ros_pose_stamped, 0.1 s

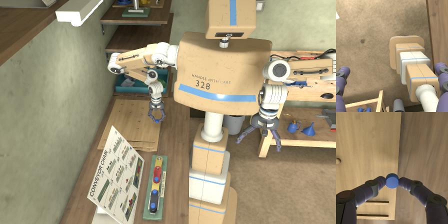R -53 -351 100, -1 0 -100, -21 98 0, 17, tips 0 -17 146, 0 17 146. L 357 200 444, 0 0 -100, 0 -100 0, 126, tips 0 75 146, 0 -74 147. Base. Camera 1121 74 1160, -75 -23 -63, -28 96 0
right_pose: {position: {x: -0.0530, y: -0.3508, z: 0.0999}, orientation: {x: 0.106, y: -0.994, z: 0.001, w: 0.004}}
right_gripper: {position: 0.0174}
right_thumb: {thumb_x: 0.0000, thumb_y: -0.0168, thumb_z: 0.1457}
right_index: {index_x: 0.0000, index_y: 0.0172, index_z: 0.1462}
left_pose: {position: {x: 0.3569, y: 0.2003, z: 0.4436}, orientation: {x: -1.000, y: 0.000, z: 0.001, w: 0.001}}
left_gripper: {position: 0.1261}
left_thumb: {thumb_x: 0.0000, thumb_y: 0.0746, thumb_z: 0.1460}
left_index: {index_x: 0.0000, index_y: -0.0741, index_z: 0.1465}
base: {forward: 0.0000, left: 0.0000, turn_left: 0.000}

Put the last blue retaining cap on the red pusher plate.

right_pose: {position: {x: -0.0098, y: -0.3379, z: 0.0996}, orientation: {x: 0.106, y: -0.994, z: 0.000, w: 0.002}}
right_gripper: {position: 0.0024}
right_thumb: {thumb_x: 0.0000, thumb_y: -0.0126, thumb_z: 0.1444}
right_index: {index_x: 0.0000, index_y: 0.0094, index_z: 0.1438}
left_pose: {position: {x: 0.3568, y: 0.2002, z: 0.4436}, orientation: {x: -1.000, y: 0.000, z: 0.001, w: 0.000}}
base: {forward: -0.0001, left: 0.0000, turn_left: 0.000}
